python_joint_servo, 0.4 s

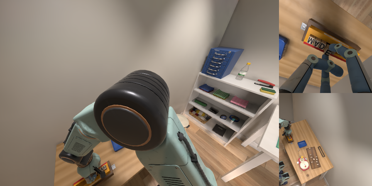R joints -38 19 118 -11 36 -42, 315 261 91, 1 -1 -100, 2 100 -1, 28, tips 0 29 102, 17 9 149, -16 9 149. Torso joints 241. Base. Camera 48 161 707, 68 -46 -57, -56 -83 0
arm.servo_j([-0.671, 0.339, 2.051, -0.194, 0.634, -0.725])
arm.gripper.move(0.028)
arm.move_thumb(0.000, 0.029, 0.102)
arm.move_index(0.017, 0.009, 0.149)
arm.move_middle(-0.016, 0.009, 0.149)
torso.move(0.241)
base.move(0.000, 0.000, 0.000)

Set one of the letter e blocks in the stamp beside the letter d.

arm.servo_j([-0.661, 0.363, 2.069, -0.213, 0.590, -0.713])
arm.gripper.move(0.013)
arm.move_thumb(0.000, 0.028, 0.102)
arm.move_index(0.012, 0.008, 0.148)
arm.move_middle(-0.011, 0.008, 0.148)
